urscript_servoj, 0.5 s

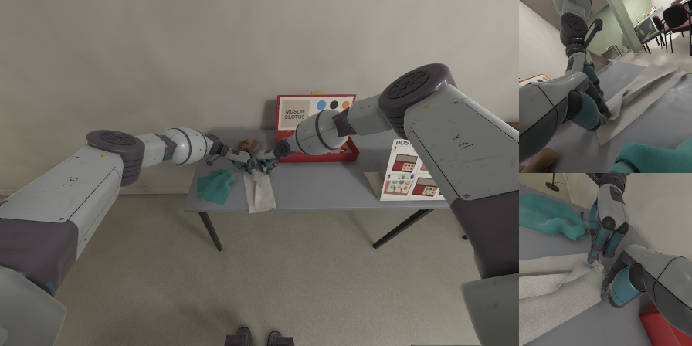R joints 103 18 -140 74 124 -7 -17, 780 -28 26, 1 -1 -100, 64 77 0, 0, tips 17 44 153, 24 71 154, 8 55 89. L joints 85 23 -117 48 -6 58 67, 766 52 33, -3 -38 -92, 8 92 -38, 0, tips 13 -52 152, 27 -59 153, 9 -56 79. Torso joints 554. Base. Head 0 48. Camera 127 0 732, 67 0 -74, 0 -100 0
servoj([1.7908, 0.3102, -2.4442, 1.2952, 2.1705, -0.1295, -0.3019]) # right
rq_move(255) # right
set_thumb([0.017, 0.044, 0.153]) # right
set_index([0.024, 0.071, 0.154]) # right
set_middle([0.008, 0.055, 0.089]) # right
servoj([1.4831, 0.3960, -2.0335, 0.8332, -0.1069, 1.0173, 1.1679]) # left
rq_move(255) # left
set_thumb([0.013, -0.052, 0.152]) # left
set_index([0.027, -0.059, 0.153]) # left
set_middle([0.009, -0.056, 0.079]) # left
set_torso([0.554])
set_base([0.000, 0.000, 0.0000])
set_head([0.0004, 0.8366])

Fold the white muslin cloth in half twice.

servoj([1.7828, 0.3100, -2.4390, 1.2883, 2.1677, -0.1315, -0.3043]) # right
rq_move(244) # right
set_thumb([0.021, 0.040, 0.153]) # right
set_index([0.024, 0.076, 0.155]) # right
set_middle([0.008, 0.055, 0.093]) # right
set_thumb([0.024, -0.075, 0.143]) # left
set_index([0.030, -0.037, 0.142]) # left
set_middle([0.009, -0.055, 0.079]) # left
set_head([0.0020, 0.8364])
